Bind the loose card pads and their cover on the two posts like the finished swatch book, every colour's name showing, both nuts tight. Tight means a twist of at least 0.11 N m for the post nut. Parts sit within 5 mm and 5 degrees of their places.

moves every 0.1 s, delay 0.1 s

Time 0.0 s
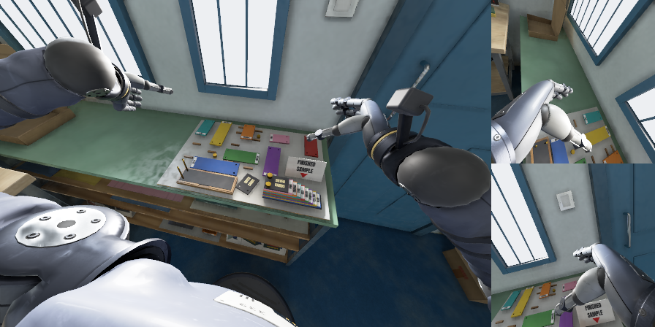C549 R544551334446552567562471573096t515488623i521606624m504606625r487607622l472604602e612582255 L434549364538557573592478468096t515512623i521394624m504394625r487393622l472396602e370534287 E525549

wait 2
Li501500500r500511501l500502501
Li502500500m501500500r500542494l502524507
Li502500500m502500500r502563467l506554496
Lr503550448l507561468
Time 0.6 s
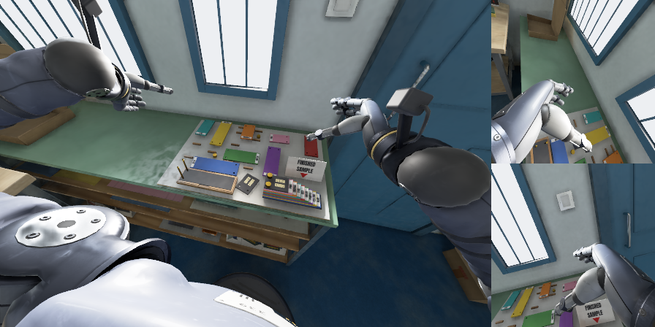C549 R544551334446552567562471573096t515488623i521606624m504606625r487607622l472604602e612582255 L433549364538557573592478468096t515512623i523395624m505394625r487424620l473411608e370534287 E525549

Ll505538455
Ll501511465
Ll500500486
Lr500500498l501500496
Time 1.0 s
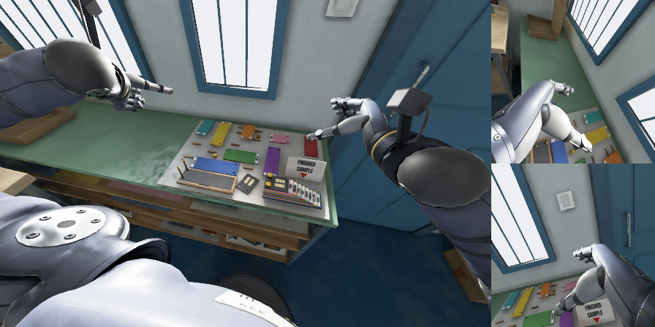C549 R544551334446552567562471573096t515488623i521606624m504606625r487607622l472604602e612582255 L433549364538557573592478468096t515512623i523394624m506394625r490460571l478462564e370534287 E525549

Lr500499496l501499497
Ri501500500r500489501l500498501 Ll500499497
Ri502500500m501500500r500458494l502476507 Lr500500498
Ri502500500m502500500r502437467l506446496 Lr500500499
Rr503450448l507439468
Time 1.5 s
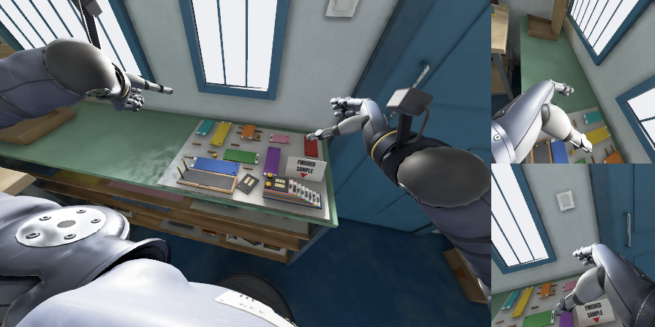C549 R544551334446552567562471573096t515488623i522605624m504606625r487589622l472597606e612582255 L433549364538557573592478468096t515512623i523394624m506394625r490460567l479461560e370534287 E525549

Rl505462455
Rl501489465
Rl500500486
Rr500501495l501500495
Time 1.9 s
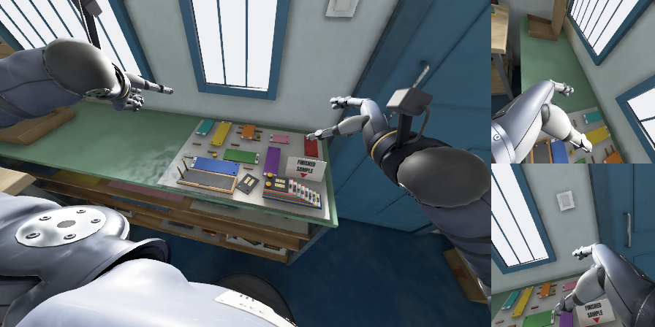C549 R544551334446552567562471573096t515488623i523606624m506606625r490539571l479538566e612582255 L433549364538557573592478468096t515512623i523394624m506394625r490460566l479461560e370534287 E525549

R500497500l501501497 L500497500
R500491500r500500498l501500498e500491500 L500490500e500491500
R500482500r500500499l500501499e500482500 L500482500e500482500
R500476499e500477501 L500476499e500478501
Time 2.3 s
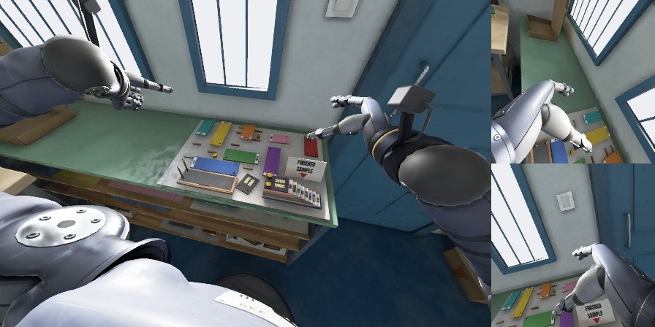C549 R544550334446552567562471573096t515488623i523606624m506606625r490540567l479538560e612582255 L433548364538557573592478468096t515512623i523394624m506394625r490460566l479461560e370534287 E525549

R500475499e500477502 L500475499e500481502
R500477500e500478501 L500478500e500480502
R500479500e500479500 L501480501e500478500
R500483500e500482498 L501483500e500478498
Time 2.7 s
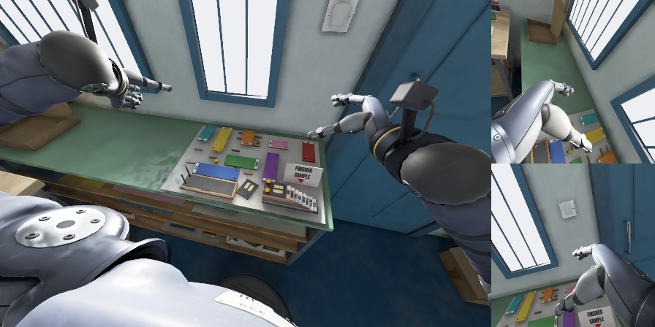C549 R544550334446552567562471573096t515488623i523606624m506606625r490540566l479539560e612581256 L433547364538557573592478469096t515512623i523394624m506394625r490460566l479461560e370535287 E525549

R500491500e500489497 L500490499e499483497
hold
hold
hold
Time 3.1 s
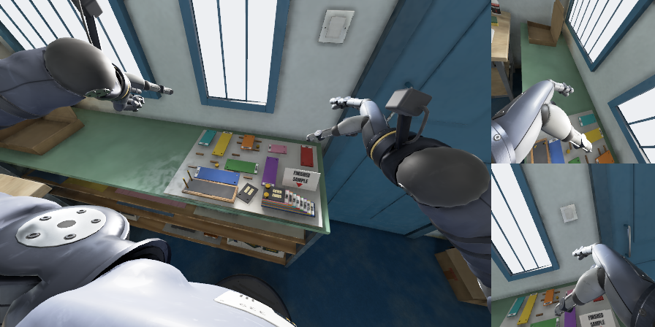C549 R544551334446552567562471573096t515488623i523606624m506606625r490540566l479539560e612583255 L434549364538557573592478468096t515512623i523394624m506394625r490460566l479461560e370534287 E525549

hold
R507503497503497493500t500502501i500497501m500498500 L510505508501505508500t500498501i500503501m500502500
R516509494506493485500t500510501i500487501m500490500 L521512516503510516500t500490501i500513501m500510500
R524515493507488478500t500511501i500486501m500488500 L532518522504514523500t500489501i500514501m500512500
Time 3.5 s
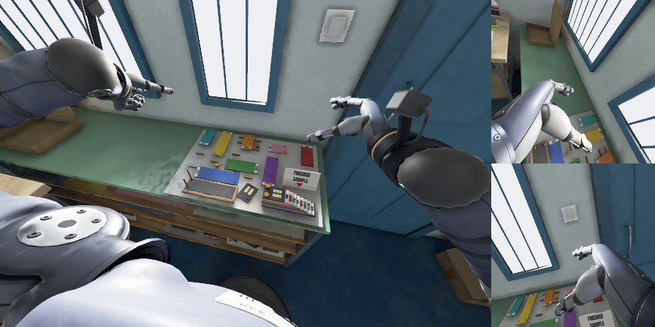C549 R545552334447553567559467573096t515488623i523605624m506606625r490540566l479539560e614582253 L435549366538558572592483466096t515512623i523395624m506394625r490460566l479461560e371535290 E525549

R528518493508485474500t500507501m500488500 L539521524504517527500t500493501m500512500
R529518492509484472500t500505500m500495500 L542523521503520528500t500495500m500505500e532554545
R528518490509483471500t500505500i500499500 L544524517503521527500t500495500i500501500
R527518488507481472500t500518500i500492500m500494499r500500498l500500498 L546523512503523526500t500482500i500508500m500506499r500500498l500499498
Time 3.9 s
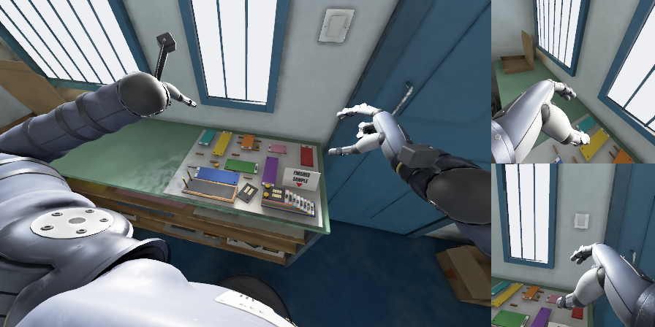C549 R556559330456564563527442577078t515499625i523591626m506592625r490540566l479539560e625577230 L450559374532568566580518443078t515501625i523409626m506408625r490460566l479461560e381558311 E525549

R527518490506481474500t500504500i500498500m500497500r500500499l500500499 L547523508502523524500t500496500i500502500m500503500r500500499l501500500
R524514493505485479500t500497500i500502500m501500500r499500500 L540519503501519519500t500503500i501498500m501500500l500500501
R518510495503488484500r500500501l500500501e506466482 L531515500500515513500r500500501l500500501
R514509496502489487500m500502500e504468489 L526513498500513510500m500498500
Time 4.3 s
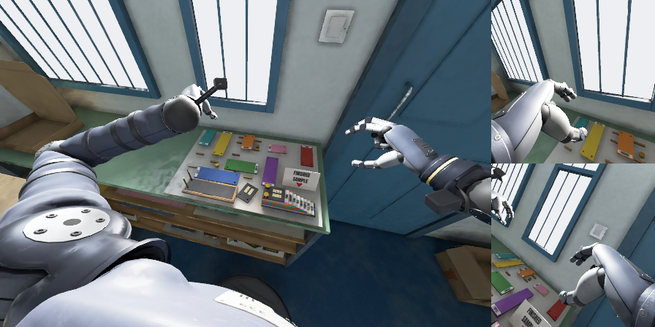C549 R567567326467573559483433572067t515507625i523588626m506589625r490540565l479539559e630562214 L469569378526576559548543423067t515493625i523412626m506411625r490460565l479461559e392569320 E525549

R514508496502490487500e502478492 L525512497500513510500i500499500
R515509496502490487500e500494494 L527512495500513510500
R514509495501490487500e499504497 L528512493499512509500
R514509495501489487500e499509498 L528512491499512508500
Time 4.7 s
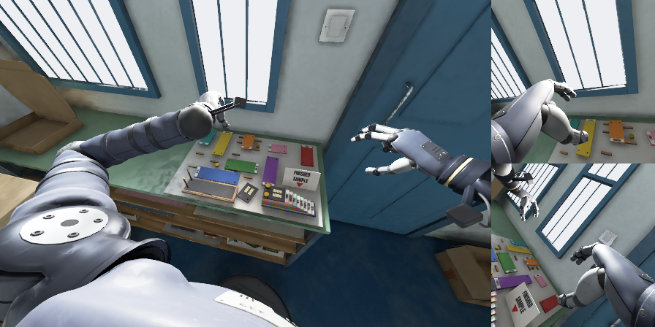C549 R574571324473578557459437566073t515503625i523591626m506591625r490540566l479539560e632553210 L481574376525581554525548416073t515497625i524409626m506409625r490460566l478461560e398572324 E525549

R514510495501488486500 L529512490499513508500
R518513494501484482500 L536515484499516509500
R524516492501479477500 L545520476498520510500e524510512
R528518491500477475500 L550520470497521509500e529510513
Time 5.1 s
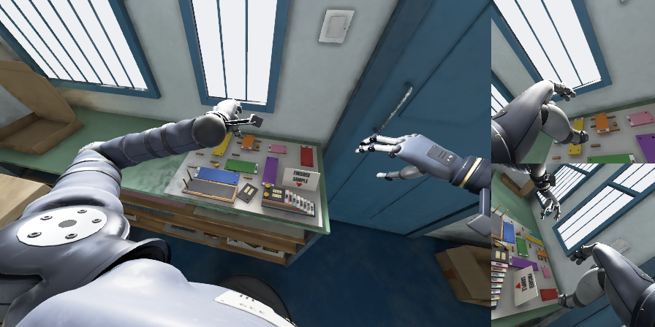C549 R581576322481582553435448556073t515503625i523591626m506591625r490540566l479539560e631557209 L494580371524585548501549413073t515497625i524409626m506409625r490460566l478461560e405576327 E525549

R529519491499476475500 L550519466497519508500e532511513
R528519491498476476500 L548518463497518505500
R527519491497476476500 L545517461497517504500
R528519492495475476500 L543516459497516503500
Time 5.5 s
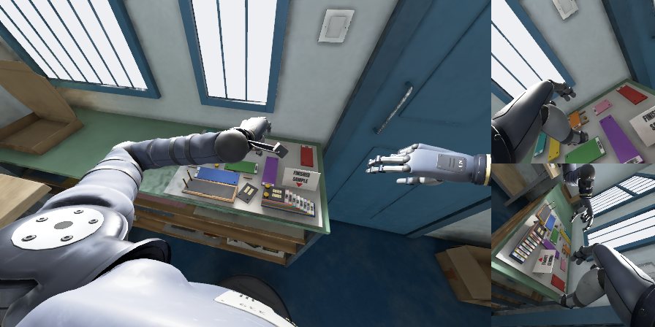C549 R594585318494588548406478527073t515503625i523591626m506591625r490540566l479539560e631558214 L515589356526589537470544415073t515497625i524409626m506409625r490460566l478461560e419581332 E525549

R528519492494475476500 L542515457498514501500e537515504
R529519492493475477500 L541514456497513500500e538514501
R528520491492475477500 L540513455497512500500e539515499
R528519491491475478500 L538513454497511499500e539515496
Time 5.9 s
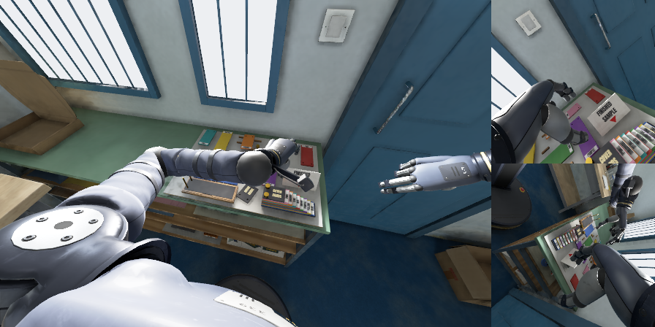C549 R606593313508591541401513490073t515503625i523591626m506591625r490540566l479539560e631557223 L534596337530591528451540423073t515497625i524409626m506409625r490460566l478461560e435588334 E525549

R527519492491476479500e497493520 L536512456498511498500
R522515494492481483500e498490514 L528509465498509499500
R515511496494487488500 L519506475499506499500
R508506497496493493500 L509503487
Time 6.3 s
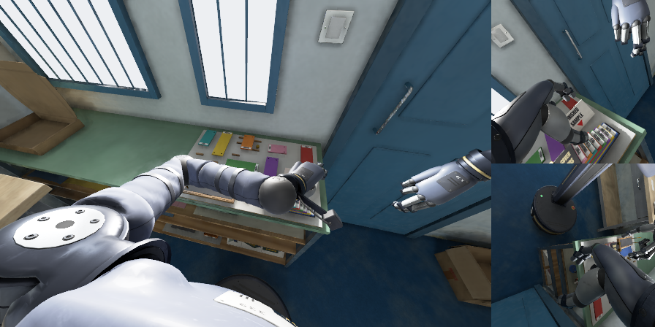C549 R618601310521592534418535456073t515503625i523591626m506591625r490540566l479539560e630554230 L549601318535592520440538430073t515497625i524409626m506409625r490460566l478461560e451594331 E525549

hold
L500500500
hold
hold
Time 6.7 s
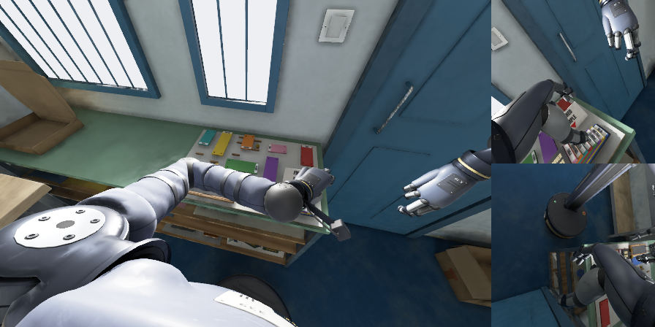C549 R620602309524591532423538449073t515503625i523591626m506591625r490540566l479539560e630554232 L551602315536591519438538431073t515497625i524409626m506409625r490460566l478461560e454595330 E525549

B500500503
B500500509
B500500517
B500500525
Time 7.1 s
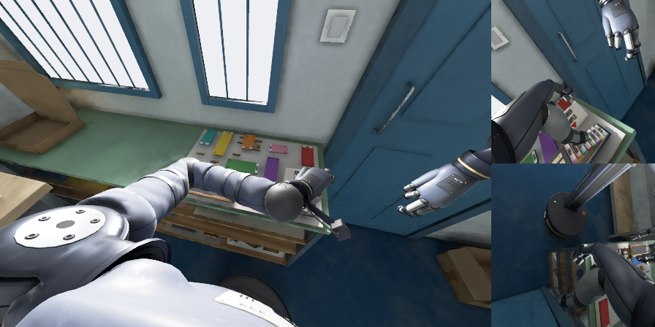C549 R620602309524591533423538449073t515503625i523591626m506591625r490540566l479539560e629554232 L551602315536591519438538431073t515497625i524409626m506409625r490460566l478461560e454595330 E525549

R499500501 B500500532
R499500501 L499500501 B500500539
B500500545
R499499501 L499500500 B500500551
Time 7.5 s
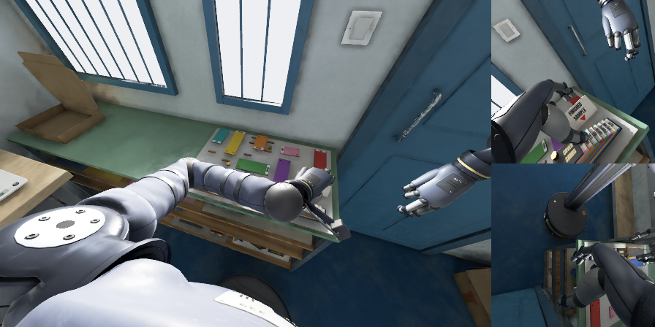C549 R620602309524591533423538449073t515503625i523591626m506591625r490540566l479539560e629554232 L551602315536591519439538431073t515497625i524409626m506409625r490460566l478461560e454595330 E525549

B500500556
B500500561
B500500566
L499500500 B500500571
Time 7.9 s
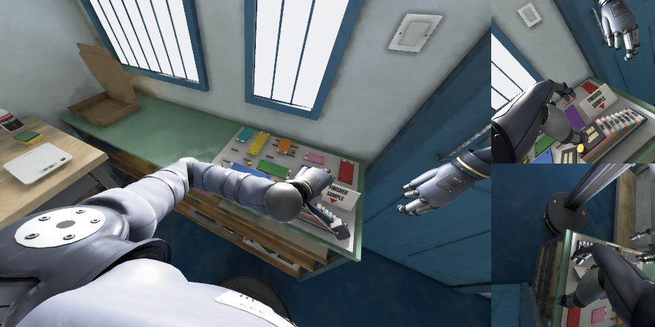C549 R620602309524591532423538449073t515503625i523591626m506591625r490540566l479539560e629554232 L551602315536591519439538431073t515497625i524409626m506409625r490460566l478461560e454595330 E525549

R499500500500499500500 B500500575
B500500578
L499499500 B500500580
B500500582
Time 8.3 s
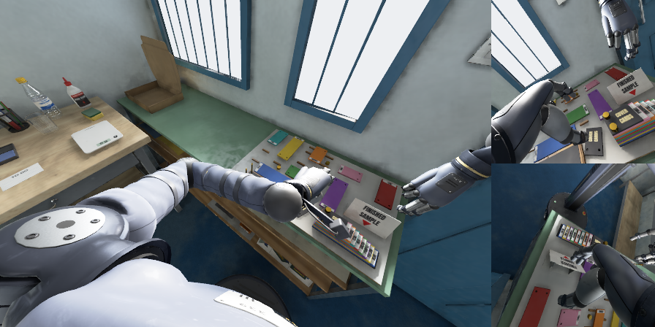C549 R620602309524591533423538449073t515503625i523591626m506591625r490540566l479539560e629554232 L551602315536591519439538431073t515497625i524409626m506409625r490460566l478461560e453595330 E525549

B500500584
B500500585
B500500585
B500500584
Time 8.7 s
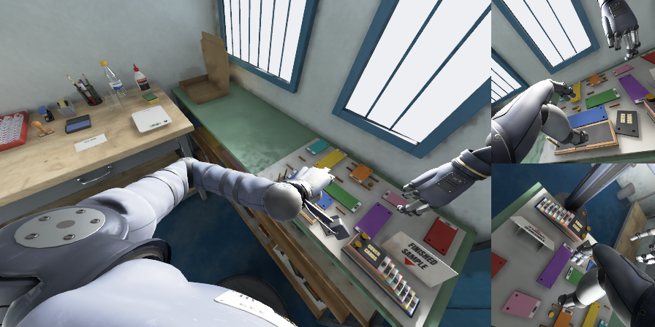C549 R620602309524592533423538449073t515503625i523591626m506591625r490540566l479539560e629554232 L551602315536591519438538431073t515497625i524409626m506409625r490460566l478461560e453595330 E525549

B500500583
B500500581
B500500578
B500500575
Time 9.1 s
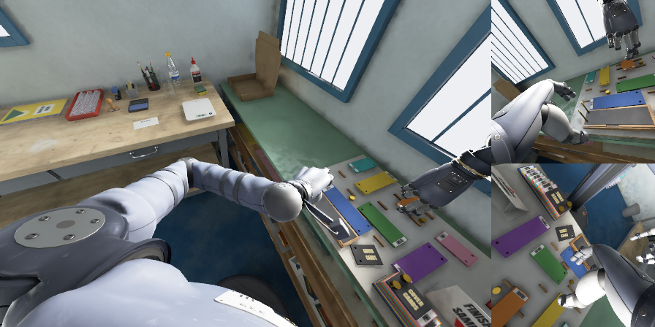C549 R620602309524592533423538449073t515503625i523591626m506591625r490540566l479539560e629554232 L551602315536591519439538431073t515497625i524409626m506409625r490460566l478461560e453595330 E525549

B500500572
B500500567
B500500562
B500500557
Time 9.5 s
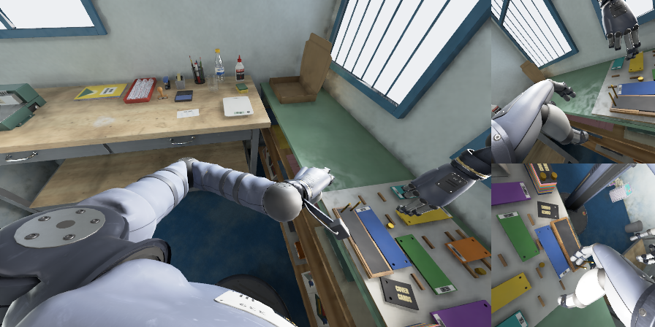C549 R620602309524592533423538449073t515503625i523591626m506591625r490540566l479539560e629554232 L551602315536591519439538431073t515497625i524409626m506409625r490460566l478461560e453595330 E525549

L501500499 B500500552
B500500545
R501500499 B500500538
B500500532
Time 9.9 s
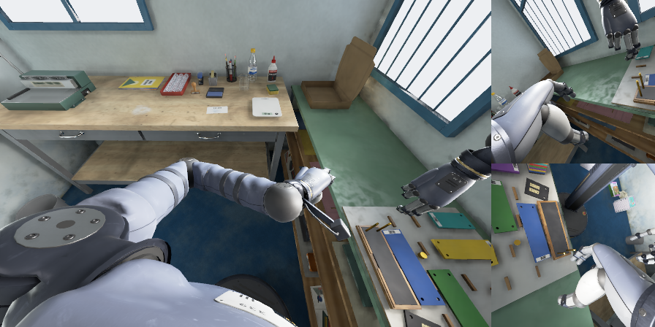C549 R620602309524591533423538449073t515503625i523591626m506591625r490540566l479539560e629554232 L551602315536591519439538431073t515497625i524409626m506409625r490460566l478461560e454595330 E525549

B500500525
B500500518
R501500499500501500500 L501500499 B500500510
B501500504
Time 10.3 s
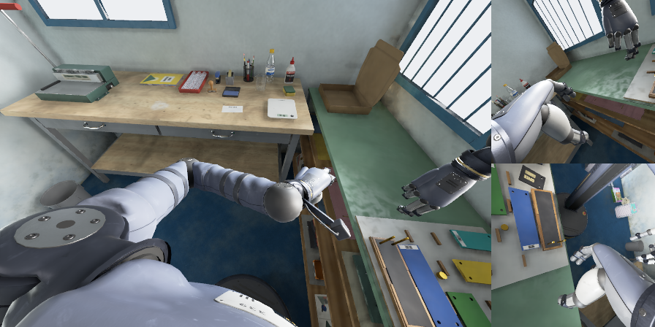C549 R620602309524591533423538449073t515503625i523591626m506591625r490540566l479539560e630554232 L551602315536591519439538431073t515497625i524409626m506409625r490460566l478461560e454595330 E525549

B509500500
B521500499
B534500499
B545500499
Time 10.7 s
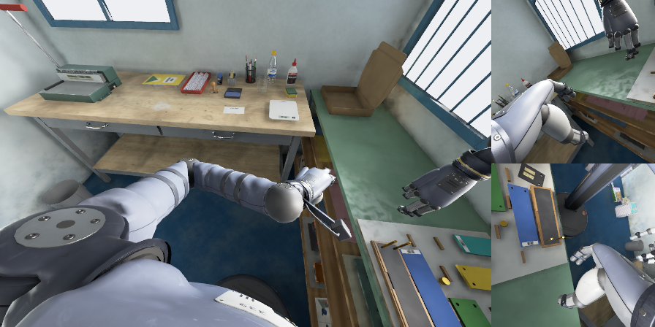C549 R621602309524591533423539450073t515503625i523591626m506591625r490540566l479539560e630554234 L551601315536591519439539431073t515497625i524409626m506409625r490460566l478461560e455595332 E525549

B554500499
B560500499
B563500499
B562500499
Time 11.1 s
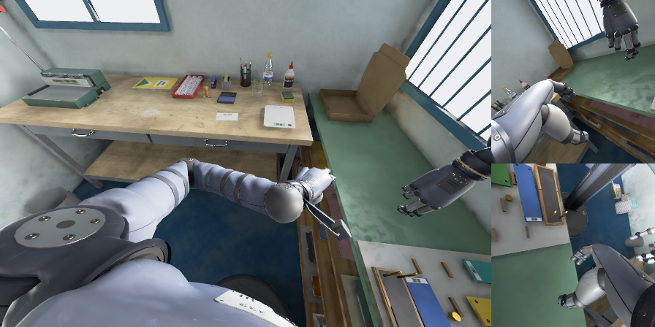C549 R620602309524591532423538449073t515503625i523591626m506591625r490540566l479539560e630554232 L551602315536591519439539431073t515497625i524409626m506409625r490460566l478461560e454595330 E525549

B558500499
R499499499 B552500499
B543500499
B531500500
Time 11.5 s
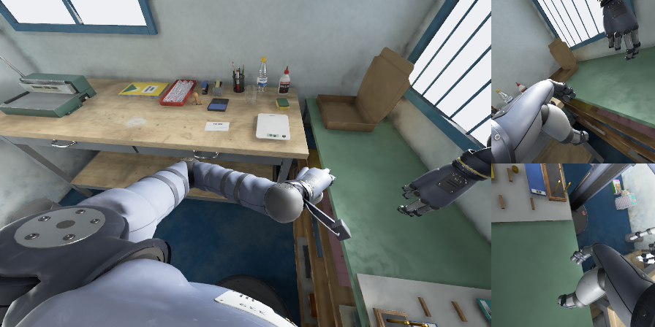C549 R620603309524592532423538449073t515503625i523591626m506591625r490540566l479539560e629554231 L551602315536591518438538431073t515497625i524409626m506409625r490460566l478461560e454595329 E525549

L499498498500500500500 B518500500
L498498497 B507500498
B501500492
B499500483
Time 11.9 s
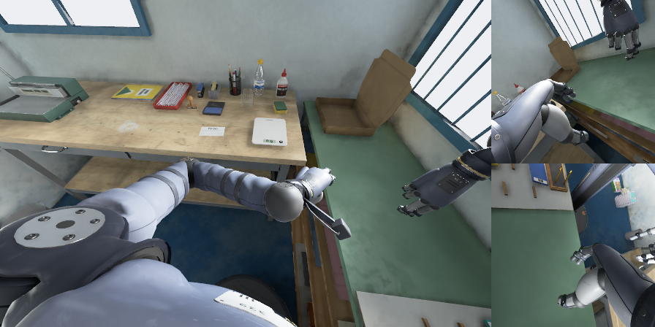C549 R620602309524592532423538449073t515503625i523591626m506591625r490540566l479539560e629554231 L551602315536592518438538431073t515497625i524409626m506409625r490460566l478461560e454595329 E525549

B499500472
R502501500 L502501500 B500500462
B500500453
R501500498 B500500444
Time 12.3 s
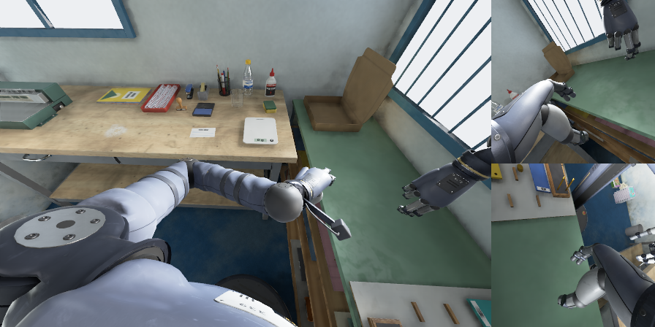C549 R620602309524591532423538449073t515503625i523591626m506591625r490540566l479539560e630554232 L551602315536591518438538431073t515497625i524409626m506409625r490460566l478461560e454595330 E525549

L500499499 B500500437
B500500431
B500500427
R500500500 B500500423
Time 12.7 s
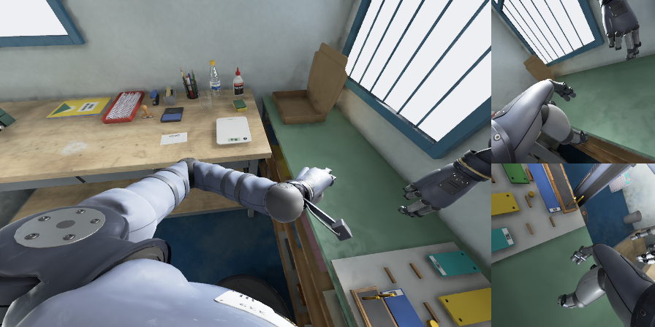C549 R620602308524591532423538449073t515503625i523591626m506591625r490540566l479539560e630554231 L551602315536591518438538431073t515497625i524409626m506409625r490460566l478461560e454595330 E525549

L500500499500501500500 B500500420
B500500419
B500500420
B500500422
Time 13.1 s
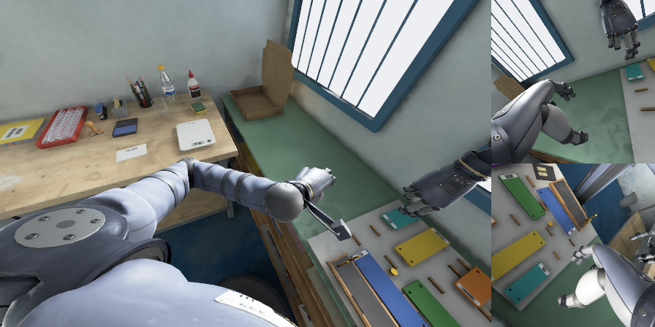C549 R620602308524591532423538449073t515503625i523591626m506591625r490540566l479539560e629554231 L551602315536592518438538432073t515497625i524409626m506409625r490460566l478461560e454595330 E525549

B500500426
B500500430
B500500436
B500500443
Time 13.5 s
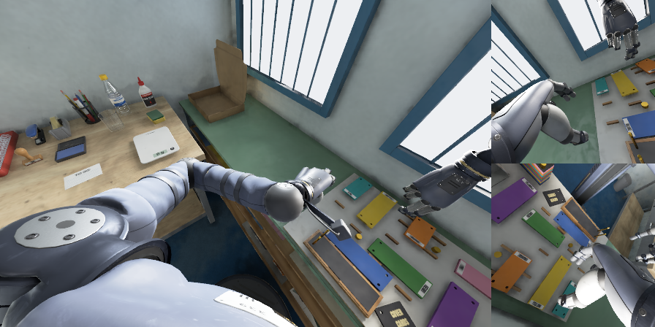C549 R620602308524591532423538449073t515503625i523591626m506591625r490540566l479539560e629554231 L551602315536592518438538432073t515497625i524409626m506409625r490460566l478461560e454595330 E525549

B500500452
L499500501 B500500460
B500500470
R499500501 B500500480
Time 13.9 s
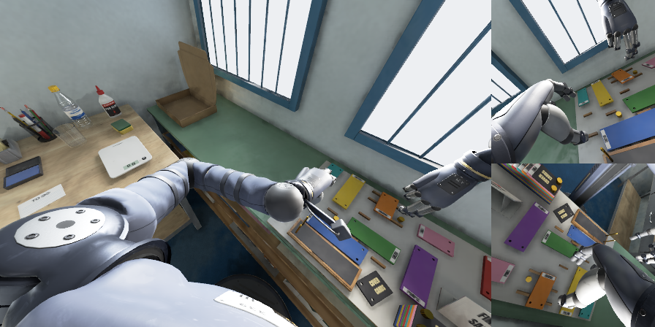C549 R620602308524591532423538449073t515503625i523591626m506591625r490540566l479539560e629554230 L551602315536592518438538432073t515497625i524409626m506409625r490460566l478461560e455595331 E525549

L499500501500499500500 B500500490
R498500502
hold
L499500500
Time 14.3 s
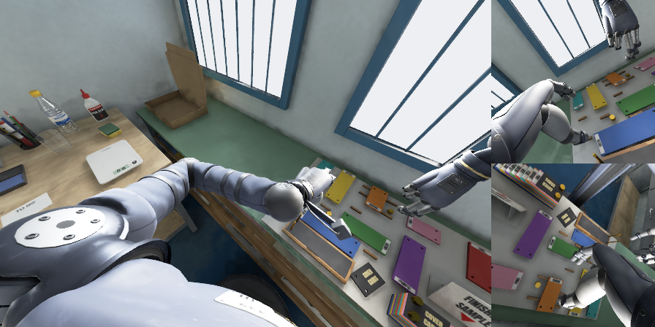C549 R620602309524591532423538449073t515503625i523591626m506591625r490540566l479539560e629554232 L551602315536592518438538431073t515497625i524409626m506409625r490460566l478461560e454595330 E525549

hold
hold
hold
E488501
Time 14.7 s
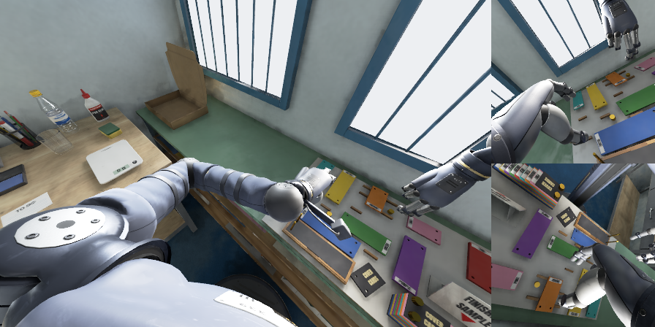C549 R620602309524591532423538449073t515503625i523591626m506591625r490540566l479539560e629554232 L551602315536592518438538431073t515497625i524409626m506409625r490460566l478461560e454595330 E525549

E463505
E429509
E397513
E377515
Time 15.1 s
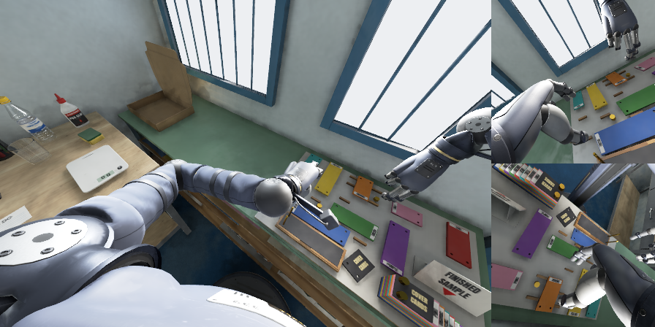C550 R610602324520591535430538440073t515503625i523591626m506591625r490540566l479539560e629554249 L540601322533592523448538424073t515497625i524409626m506409625r490460566l478461560e442595324 E517550

E372516
E385514
E413511
hold
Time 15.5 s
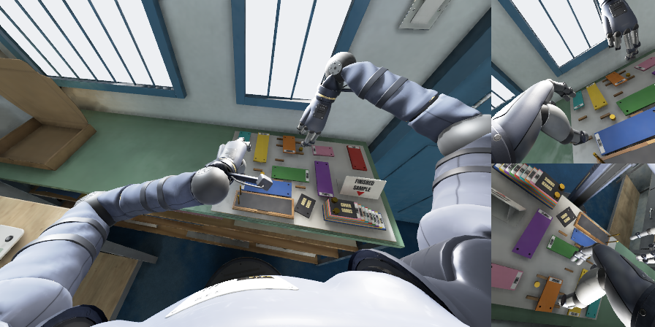C553 R557601367502591540464538415073t515503625i523591626m506591625r490540566l479539560e608553308 L496601333520592535487538408073t515497625i524409626m506409625r490460566l478461560e407594291 E491553

hold
hold
hold
hold
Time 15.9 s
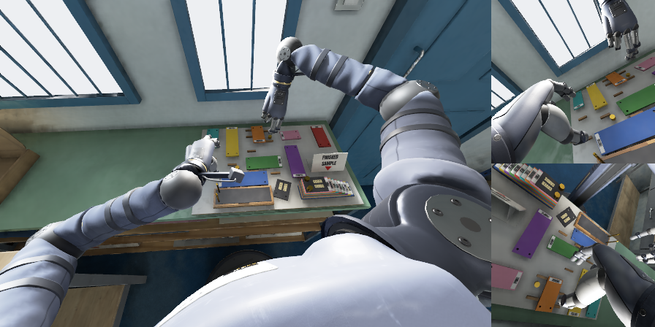C555 R525601378493591540485538409073t515503625i523591626m506591625r490540566l479539560e588552332 L474600331511592539509538408073t515497625i524409626m506409625r490460566l478461560e397593270 E477555

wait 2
R502510500 L508506501500500499500
R504519500500501500500 L518512503
R506521501 L528519505499501498500
R505517501500501500500 L535524506499501497500
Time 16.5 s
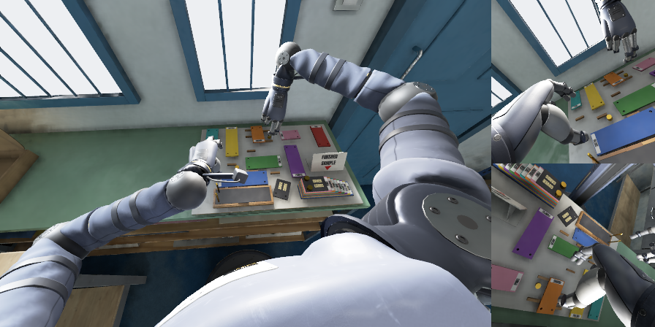C555 R526605378493591540484538409073t515503625i523591626m506591625r490540566l479539560e588554332 L477603332512591539510538408073t515497625i524409626m506409625r490460566l478461560e400595271 E477555

R503510500 L538527505500501497500e529514506
L538526505500500497500e530512506
L537525505499501496500e530512504
L535523505499501496500e527511502
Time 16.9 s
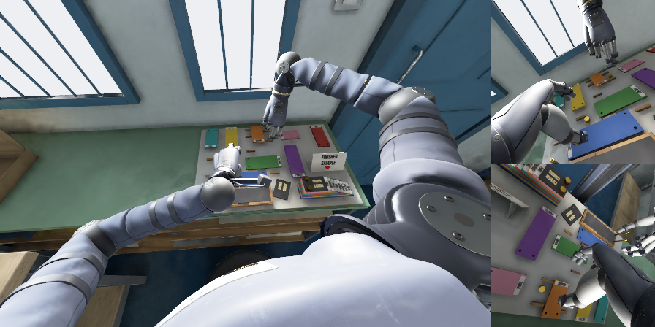C555 R527610378493591540484538409073t515503625i523591626m506591625r490540566l479539560e589555331 L493614334516591538510536407073t515497625i524409626m506409625r490460566l478461560e412601273 E477555

L527519504e521508502
L517512503
L508506501500500499500
hold
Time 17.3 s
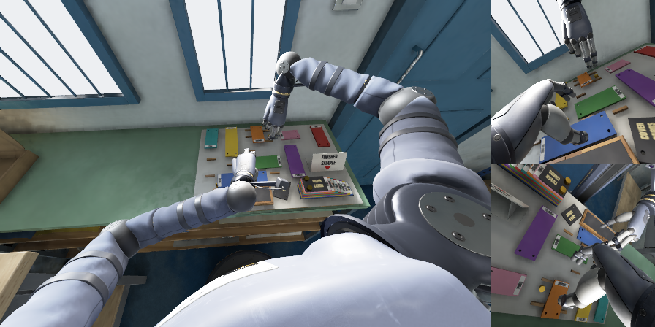C555 R527610378493591540484538409073t515503625i523591626m506591625r490540566l479539560e589555331 L505622335519591536511535407073t515497625i524409626m506409625r490460566l478461560e422605274 E477555

hold
hold
L501505503496500504500
L502512507491500508500
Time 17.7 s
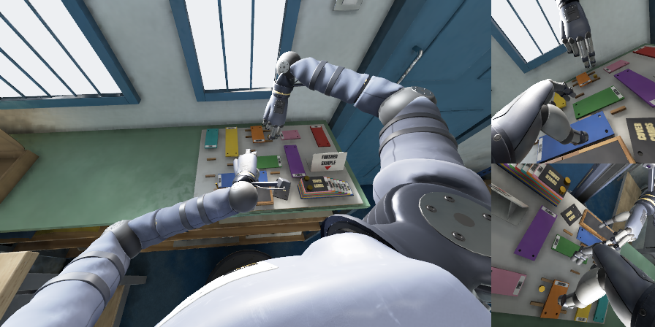C555 R527609378493591540484538409073t515503625i523591626m506591625r490540566l479539560e589555331 L506622336520591536511535407073t515497625i524409626m506409625r490460566l478461560e422605274 E477555

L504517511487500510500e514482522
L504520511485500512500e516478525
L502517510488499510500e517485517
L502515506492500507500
